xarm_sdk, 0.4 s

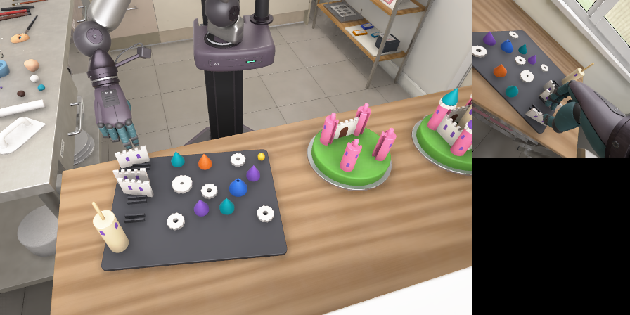R 551 -263 106, 0 1 -100, 97 24 0, 15, tips 15 31 124, 23 62 125, 6 62 125, -10 40 66, -21 39 59. Camera 1131 -51 678, -65 5 -76, 9 100 -1
arm.set_servo_cartesian([551.0, -262.8, 106.3, 179.8, -0.3, 104.0])
arm.set_gripper_position(137)
arm.move_thumb(15.4, 31.5, 124.0)
arm.move_index(23.4, 62.0, 125.4)
arm.move_middle(6.5, 61.8, 125.4)
arm.move_ring(-10.0, 39.8, 66.4)
arm.move_little(-21.0, 39.5, 59.2)

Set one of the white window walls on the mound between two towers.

arm.set_servo_cartesian([551.6, -269.6, 93.2, 179.7, -0.2, 103.9])
arm.move_thumb(15.4, 31.3, 124.0)
arm.move_index(23.8, 61.5, 125.4)
arm.move_middle(6.5, 61.9, 125.4)
arm.move_little(-20.8, 39.5, 59.3)
